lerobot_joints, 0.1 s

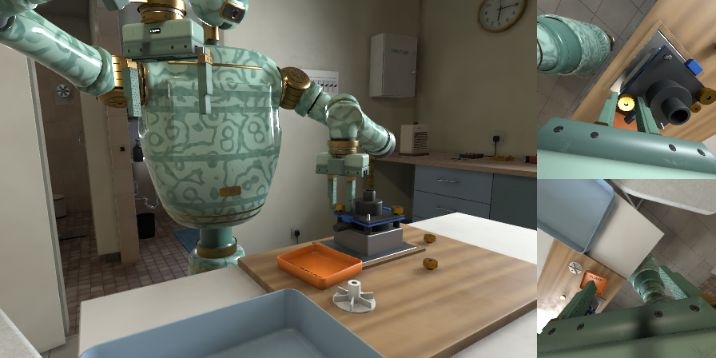R joints 117 45 -92 112 -112 119 -113, 413 -190 337, 0 0 -100, -64 -77 0, 110. L joints 46 45 -51 128 116 -139 -121, 353 199 118, 0 -1 -100, 88 48 -1, 30. Torso joints 375. Base. Camera 946 -285 309, -88 44 -17, 45 89 -2
{"right_j1.pos": 116.8, "right_j2.pos": 45.1, "right_j3.pos": -91.9, "right_j4.pos": 111.7, "right_j5.pos": -111.8, "right_j6.pos": 119.5, "right_j7.pos": -113.3, "right_grip.pos": 100, "left_j1.pos": 45.7, "left_j2.pos": 44.8, "left_j3.pos": -51.3, "left_j4.pos": 128.1, "left_j5.pos": 116.1, "left_j6.pos": -138.8, "left_j7.pos": -121.2, "left_grip.pos": 27, "t1.pos": 375.0, "forward.pos": 0.0, "left.pos": 0.0, "turn_left.pos": 0.0}

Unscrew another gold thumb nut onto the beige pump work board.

{"right_j1.pos": 116.7, "right_j2.pos": 45.1, "right_j3.pos": -91.9, "right_j4.pos": 111.7, "right_j5.pos": -111.8, "right_j6.pos": 119.4, "right_j7.pos": -113.3, "right_grip.pos": 100, "left_j1.pos": 42.4, "left_j2.pos": 43.1, "left_j3.pos": -47.5, "left_j4.pos": 128.4, "left_j5.pos": 117.7, "left_j6.pos": -143.7, "left_j7.pos": -143.8, "left_grip.pos": 27, "t1.pos": 375.5, "forward.pos": -0.1, "left.pos": 0.0, "turn_left.pos": 0.0}
